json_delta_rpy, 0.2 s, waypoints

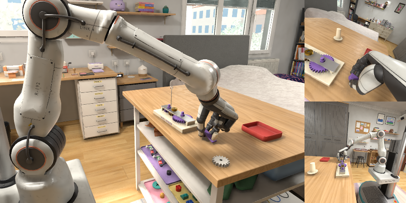R 622 -79 30, -1 28 -96, 100 2 -1, 17, tips 22 46 176, 34 84 178, 10 85 177, -14 60 80, -31 60 73. Base. Camera 89 -616 393, 46 83 -32, 88 -48 0

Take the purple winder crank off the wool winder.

{"arm": {"position": {"x": -0.3, "y": 0.8, "z": -8.5}, "rotation": {"roll": -0.4, "pitch": -0.1, "yaw": -0.1}, "grip": 0.02, "thumb": {"thumb_x": 3.6, "thumb_y": 35.4, "thumb_z": -13.4}, "index": {"index_x": -3.4, "index_y": -17.7, "index_z": -6.8}, "middle": {"middle_x": -1.5, "middle_y": -17.2, "middle_z": -7.4}, "ring": {"ring_x": -0.2, "ring_y": 0.3, "ring_z": -0.4}, "little": {"little_x": 1.0, "little_y": -1.0, "little_z": 0.5}}, "base": {"forward": 0.7, "left": -0.3, "turn_left": 0.0}}
